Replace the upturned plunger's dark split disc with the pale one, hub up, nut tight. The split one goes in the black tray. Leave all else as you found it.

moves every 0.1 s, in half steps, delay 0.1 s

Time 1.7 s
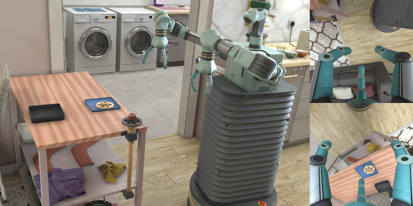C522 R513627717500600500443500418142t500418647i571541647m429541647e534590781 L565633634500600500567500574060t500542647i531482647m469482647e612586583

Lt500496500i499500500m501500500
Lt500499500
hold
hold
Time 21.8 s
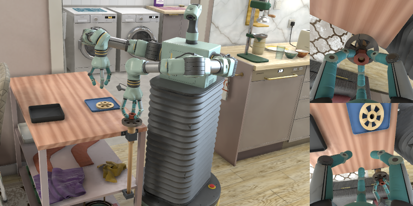C522 R440649678500600500597500476050t500467647i528517646m472517646e417603743 L484671633500600500503500600030t500523646i521488646m481489645e548598607

L503496500499350501500e500526494
L503496500499350501500
L503496500500350500500
L503496500500352500500i474515484
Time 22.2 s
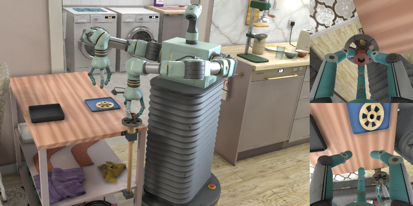C522 R440649678500600500597500476050t500467647i528517646m472517646e417603743 L484670634500600500431500572030t500523646i521488646m481489645e548601606

L503496500500352500500
L503496500499352501500t500478489i472516482m525516483
L503496500499352501500t500480490i474515484m523515485e499534496
L503496500499350501500t500478489i472516482m525516483
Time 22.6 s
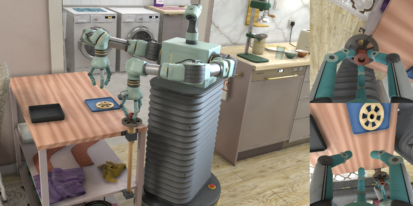C522 R440649678500600500597500476050t500467647i528517646m472517646e417603743 L484670634500600500400500503030t500523646i520488646m481489645e548604606

L503496500500350500500t500480490i474515484m524515485
L503496500500350500500
L503496500500352500500t500478489i473516483m525516484
L503496500500352500500
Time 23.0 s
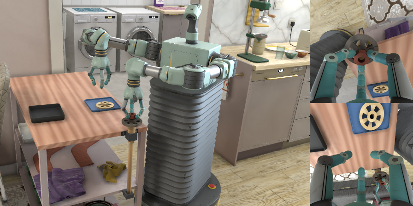C522 R440649678500600500597500476050t500467647i528517646m472517646e417603743 L484670634500600500428500431030t500523646i520488646m481489645e548610605

L503496500500352500500t500479490i474516484m524515485
Re500500497 L503496500500350500500t500480490i475515484m523515485e494540503
L503496500500350500500
L503496500500352500500t500477488i471517481m526517482
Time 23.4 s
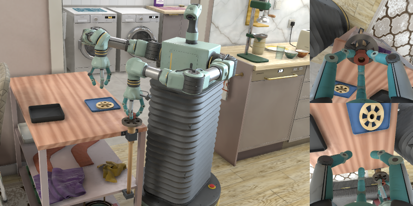C522 R440649678500600500597500476050t500467647i528517646m472517646e417603743 L484670634500600500498500400030t500523646i520488646m481489645e548614605

L503496500500352500500t500478489i472517482m525516483
L503496500500352500500i473516482m525516484
L503496500500352500500
L503496500500352500500t500479489e491546511
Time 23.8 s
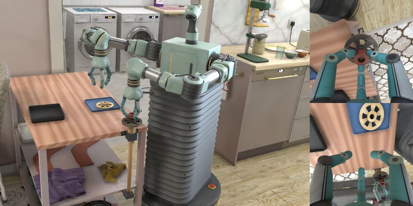C522 R440649678500600500597500476050t500467647i528517646m472517646e417603743 L484670633500600500569500428030t500523646i520488646m481488645e548621605

L503496500500350500500t500480490i474515484m523515485
L503496500500356500500
L503498500500366500500e491542514
L503498500500396500500
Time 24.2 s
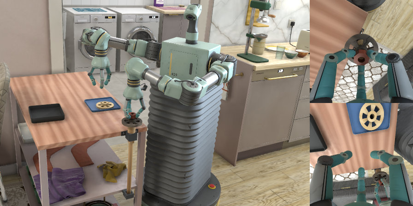C522 R440649678500600500597500476050t500467647i528517646m472517646e417603743 L484670633500600500600500497030t500523646i521488646m481488645e547627607

L503498500500434500500
hold
Li474516483
hold
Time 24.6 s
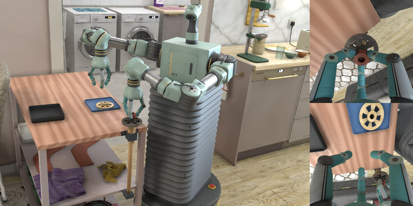C522 R440649678500600500597500476050t500467647i528517646m472517646e417603743 L484670633500600500594500534030t500523646i521488646m481489645e546632608

L503498500499498501500
hold
hold
L503498500500500500500
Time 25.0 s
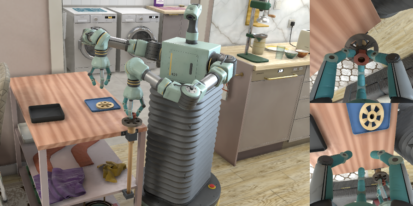C522 R440649678500600500597500476050t500467647i528517646m472517646e417603743 L484670633500600500594500534030t500523646i521488645m481489645e546632608

hold
Lt500489495i485508493m512508494
Lt500501500i499500500m501500500
Lt500501500i501499500m499499500
Lt500502500i502499500m498499500
Lt500503500i503499500m497498500
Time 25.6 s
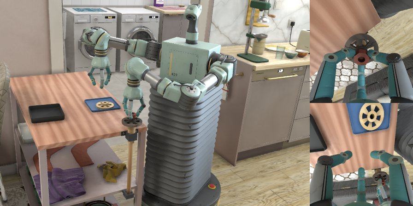C522 R440649678500600500597500476050t500467647i528517646m472517646e417603743 L484670633500600500594500534034t500525646i523487646m480488646e546632608

Li502499500
hold
L503496503t500501500i501499500m497499500
L503496503500514500500t500502500i501499500
L503496503500540500500m497499501
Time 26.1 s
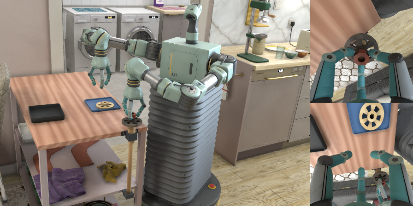C522 R440649678500600500597500476050t500467647i528517646m472517646e417603743 L484670633500600500594500534040t500528646i525486646m477486646e546633608

L503496500500576500500t500502501
L503498500500608500500i501499501
L501496499500630500500
L503498500500642500500
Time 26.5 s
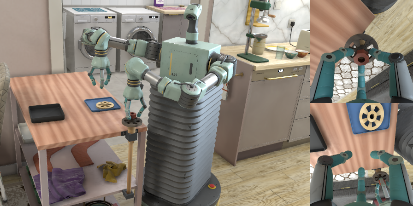C522 R440649678500600500597500476050t500467647i528517646m472517646e417603743 L484670633500600500600500504044t500530647i526485646m474485647e546630607

L503496500500648500500
L504498502500650500500
L501496501500650500500
L503496500500650500500
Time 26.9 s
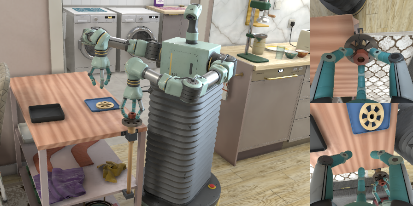C522 R440649678500600500597500476050t500467647i528517646m472517646e417603743 L484670633500600500575499434045t500531647i527485647m474485647e547623606

L503496500500650500500
L503496500500650500500
L503498500500652500500
L503498500500652500500
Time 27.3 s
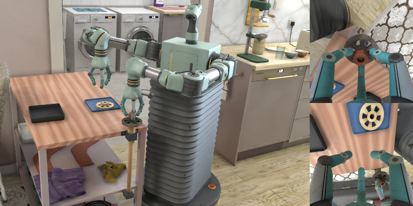C522 R440649678500600500597500476050t500467647i528517646m472517646e417603743 L484670633500600499505499400045t500531647i527485647m474485647e548616605

L503498500501652499500e503470500
L503496500501650499500
L503496503501650499500
L503496503500650500500
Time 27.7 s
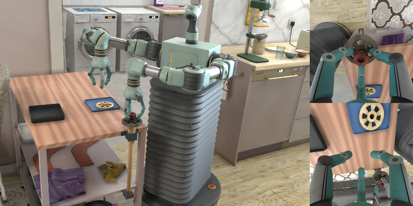C522 R440649678500600500597500476050t500467647i528517646m472517646e417603743 L484670633500600500431500427045t500531647i527485647m474485647e548610605

L503496503501650501500
L503498500501652501500
L503498500500652500500
L503496500500652500500
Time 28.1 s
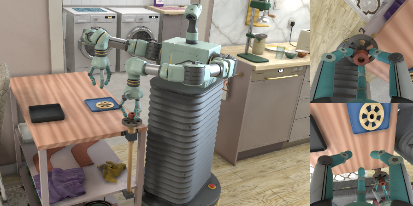C522 R440649678500600500597500476050t500467647i528517646m472517646e417603743 L484670634500600500400500498045t500531647i527485647m474485647e548605606

L503496500500650500500e497482506
L503496500500650500500
L503498500500650500500
L503498500500652500500
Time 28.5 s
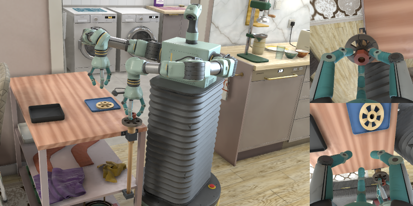C522 R440649678500600500597500476050t500467647i528517646m472517646e417603743 L484670633500600500437500577045t500531647i527485647m474485647e548600606

L503498500500652500500
L503498500500652500500
L503498500500650500500
L503496500500650500500
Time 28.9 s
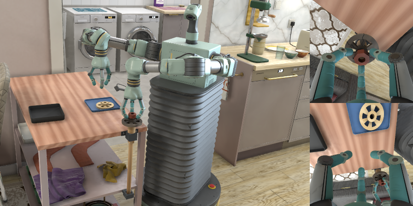C522 R440649678500600500597500476050t500467647i528517646m472517646e417603743 L484670633500600500502500600045t500531647i527485647m474485647e548598607

L501496501500650500500
L503496503500652500500
L501496501500642500500
L504498502500626500500
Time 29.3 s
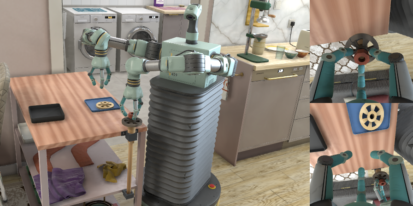C522 R440649678500600500597500476050t500467647i528517646m472517646e417603743 L484670633500600500573500569045t500531647i527485647m474485647e548594608

L503498500500594500500
L503498500500558500500
hold
hold
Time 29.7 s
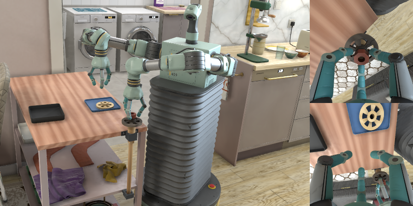C522 R440649678500600500597500476050t500467647i528517646m472517646e417603743 L484670633500600500598500519045t500531647i527485647m474485647e548593609

L503496500500504500500
hold
hold
hold
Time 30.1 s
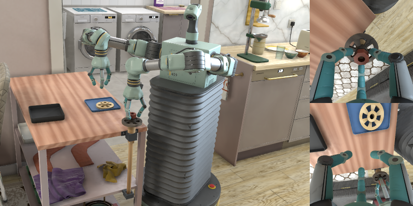C522 R440649678500600500597500476050t500467647i528517646m472517646e417603743 L484670633500600500599500514045t500531647i527485647m474485647e548593609

Lt500494500i495503500m504503500
hold
Lt500494500i495503500m505503500
Lt500498499i498501499m501500499
Lt500487494i484509492m515508493
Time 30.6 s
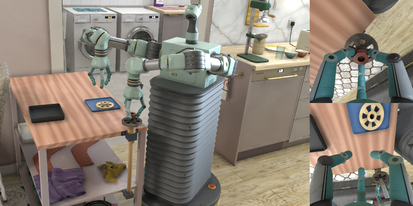C522 R440649678500600500597500476050t500467647i528517646m472517646e417603743 L484670633500600500599500514036t500526647i523487647m478487647e548593609

Lt500479490i475515485m524514486
L501498501500482500500t500478489i473516483m525514485e496514498
L501496501500450500500t500477489i472516483m525515485
L501496501500414500500
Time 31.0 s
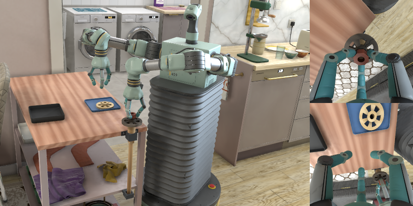C522 R440649678500600500597500476050t500467647i528517646m472517646e417603743 L484670633500600500599500515031t500524646i521488646m481489645e548593609

L503496500500384500500t500476488i471516481m526515483
L503496500499366501500t500478489i473515483m524514485
L503496500499358501500t500475487i470516480m527516482
L503496500499354501500t500472485i467518477m530518478
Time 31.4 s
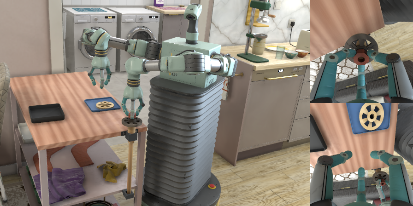C522 R440649678500600500597500476050t500467647i528517646m472517646e417603743 L484670633500600500578500562030t500524646i521489646m481489645e548595608

L503496500501352501500t500470483i464520473m533519475
L503496500501352501500
L503496500501350501500
L503496500499352501500t500475487i470516480m528517481e500524494
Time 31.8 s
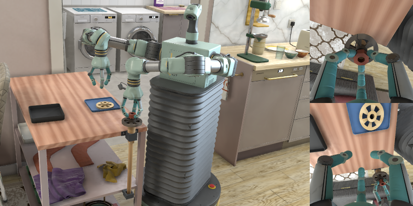C522 R440649678500600500597500476050t500467647i528517646m472517646e417603743 L484670634500600500503500600030t500523646i520489646m481489645e548598607

L503496500499350501500t500479490i474513485m523514486
L501496501500352500500
L503496500500350500500
L503496500500352500500
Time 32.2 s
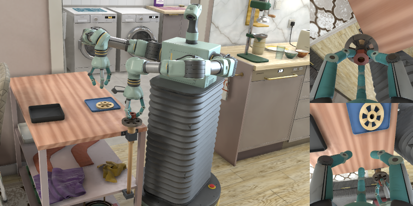C522 R440649678500600500597500476050t500467647i528517646m472517646e417603743 L484670634500600500439500579030t500523646i520489646m481489645e548600606

L503496500500350500500
L503498500500352500500i474514484m524514485e499534496
L503498500500350500500
L503498500499352501500
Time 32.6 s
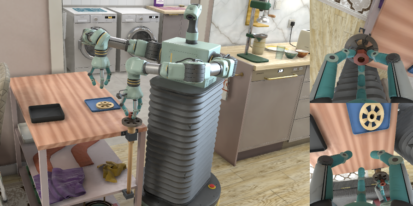C522 R440649678500600500597500476050t500467647i528517646m472517646e417603743 L484670634500600500401500512030t500523646i520488646m481489645e548604606

L503496500499350501500
L503496500500352500500
L503496500500352500500
L503498500500352500500e497536500
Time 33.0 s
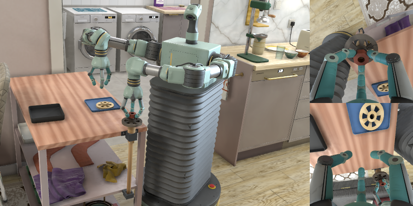C522 R440649678500600500597500476050t500467647i528517646m472517646e417603743 L484669634500600500421500438030t500523646i520488646m481489645e548609605

L503498500500350500500
L503498500500350500500
L503498500500350500500
L503498500500352500500e496544504
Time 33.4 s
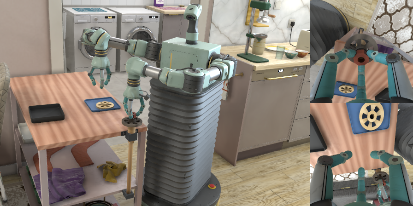C522 R440649678500600499597500476050t500467647i528517646m472517646e417603743 L484669633500600500488500401030t500523646i520488646m481489645e548614605

L501498501500352500500
L501498501500352500500
L503498500500352500500
L503498500500352500500m524515485
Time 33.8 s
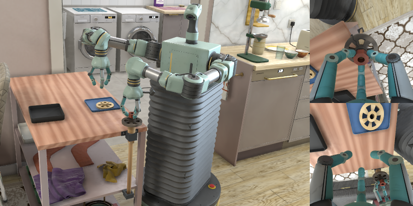C522 R440649678500600500597500476050t500467647i528517646m472517646e417603743 L484669633500600500562500421030t500523646i520489646m481489645e548620605

L503498500500352500500t500476488i470516481m528517481
L501498501500356500500t500477489i472515483m526516483
L501498501500366500500t500478490i473515484m525515484e489548515
L501494501500394500500t500479490i474514485m524515485
